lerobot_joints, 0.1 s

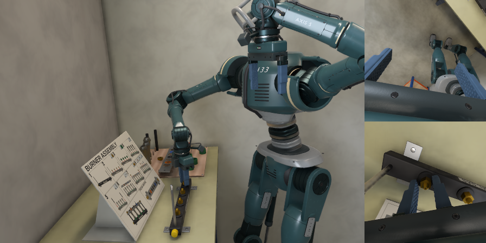R joints 65 40 -96 108 -116 78 -112, 377 -150 46, -1 -4 -100, -8 100 -4, 25. L joints 147 70 -103 119 127 -115 54, 290 308 475, 1 0 -100, 0 -100 0, 110. Torso joints 477. Base. Camera 842 1045 615, -36 -90 -24, -92 39 -8
{"right_j1.pos": 65.2, "right_j2.pos": 39.8, "right_j3.pos": -96.3, "right_j4.pos": 108.1, "right_j5.pos": -115.6, "right_j6.pos": 78.0, "right_j7.pos": -112.0, "right_grip.pos": 23, "left_j1.pos": 146.5, "left_j2.pos": 70.5, "left_j3.pos": -103.3, "left_j4.pos": 118.5, "left_j5.pos": 127.1, "left_j6.pos": -115.3, "left_j7.pos": 54.4, "left_grip.pos": 100, "t1.pos": 477.3, "forward.pos": 0.0, "left.pos": 0.0, "turn_left.pos": 0.0}

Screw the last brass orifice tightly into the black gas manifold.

{"right_j1.pos": 67.9, "right_j2.pos": 39.6, "right_j3.pos": -99.5, "right_j4.pos": 107.8, "right_j5.pos": -113.7, "right_j6.pos": 75.8, "right_j7.pos": -138.6, "right_grip.pos": 23, "left_j1.pos": 146.5, "left_j2.pos": 70.5, "left_j3.pos": -103.3, "left_j4.pos": 118.5, "left_j5.pos": 127.1, "left_j6.pos": -115.3, "left_j7.pos": 54.5, "left_grip.pos": 100, "t1.pos": 477.3, "forward.pos": 0.0, "left.pos": 0.0, "turn_left.pos": 0.0}
